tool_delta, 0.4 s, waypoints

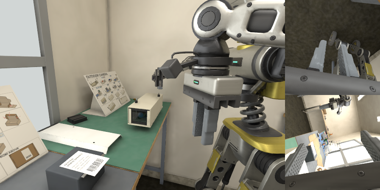R 108 105 866, 1 -8 -100, 0 -100 8, 100. L 124 145 277, 0 100 0, -17 0 99, 24. Base. Camera 368, 0 23 97, 100 -2 0

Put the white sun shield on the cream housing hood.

R520429587498451495500 L500500500 B500500500
